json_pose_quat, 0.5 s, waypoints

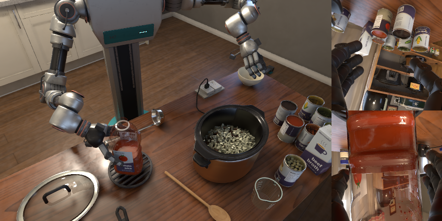R 668 -204 137, 44 74 -52, -86 51 0, 118, tips 0 -69 145, 23 67 147, 0 67 146, -23 67 146. L 584 468 259, 69 27 -67, -51 84 -18, 75, tips 0 47 145, 23 -45 146, 0 -46 146, -23 -46 146. Base. Camera 1215 -286 825, -67 30 -68, 40 92 1
{"right": {"position": [0.668, -0.204, 0.137], "rotation": [0.427, -0.431, 0.757, 0.243], "gripper": 0.118, "thumb": [0.000, -0.069, 0.145], "index": [0.023, 0.067, 0.147], "middle": [0.000, 0.067, 0.146], "ring": [-0.023, 0.067, 0.146]}, "left": {"position": [0.584, 0.468, 0.259], "rotation": [0.407, -0.280, 0.869, 0.027], "gripper": 0.075, "thumb": [0.000, 0.047, 0.145], "index": [0.023, -0.045, 0.146], "middle": [0.000, -0.046, 0.146], "ring": [-0.023, -0.046, 0.146]}, "base": [0.000, 0.000, 0.000]}

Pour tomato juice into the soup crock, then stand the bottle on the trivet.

{"right": {"position": [0.643, -0.246, 0.166], "gripper": 0.119, "thumb": [0.000, -0.068, 0.145], "index": [0.023, 0.066, 0.147], "middle": [0.000, 0.066, 0.146], "ring": [-0.023, 0.066, 0.146]}, "left": {"thumb": [0.000, 0.046, 0.145], "index": [0.023, -0.046, 0.146]}}
